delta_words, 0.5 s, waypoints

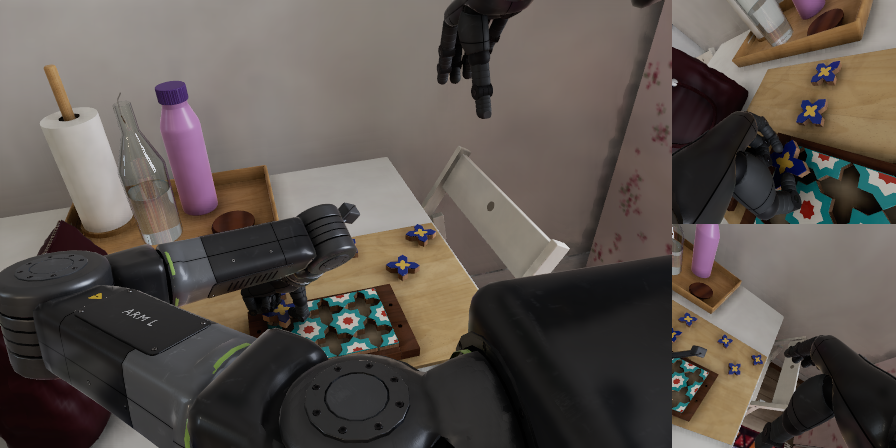R 139 212 570, 0 100 0, -15 0 99, 96, tips 15 -12 123, 21 106 124, 4 106 125, -13 107 122, -28 104 102. L -123 572 577, 0 100 0, 87 0 -50, 17, tips 17 -24 106, 17 -68 108, 6 -44 68, -10 -41 60, -21 -40 55. Base. Camera 621, -3 57 82, 100 6 0

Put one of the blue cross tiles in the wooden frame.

R right 0 tipaway 0 L right 5 down 5 near 1 tipaway 1 cw 3 close 2t500499499i500503499m500500501r500500500l501500500 B500500500
